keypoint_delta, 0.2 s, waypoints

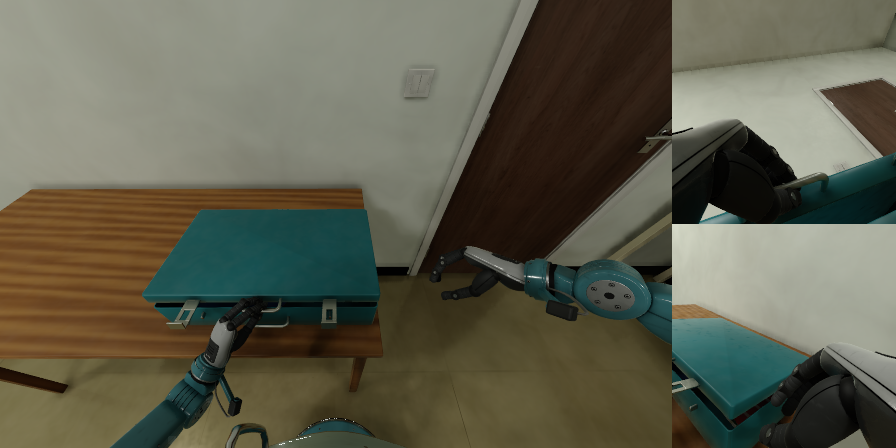R 212 424 243, -59 81 -6, -34 -17 93, 21, tips 15 29 125, 21 64 126, 4 64 125. L -171 521 244, 60 15 79, 1 98 -19, 0, tips 15 -41 123, 21 -51 124, 4 -49 123. Base. Head 0 46. Camera 677, 0 72 70, 100 0 0

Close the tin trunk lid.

R500500500502501495499499504t500500499i500500500m500500500 L499510498502500500502500500t503487495i499506497m500501500 B500500500 E500500
